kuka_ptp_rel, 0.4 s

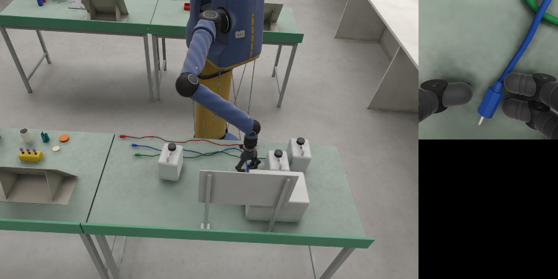R joints 87 50 -121 99 -55 -12 53, 725 -379 3, 9 -1 -100, 9 100 -1, 31, tips 0 -28 158, 15 25 159, -15 26 160. Torso joints 931. Base. Camera 1556 -1356 1577, -54 43 -73, 58 81 5

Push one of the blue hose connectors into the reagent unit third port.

PTP_REL {A1 -0.85, A2 0.29, A3 1.16, A4 2.18, A5 -0.61, A6 -5.53, A7 9.58}
GRIP(31.6)
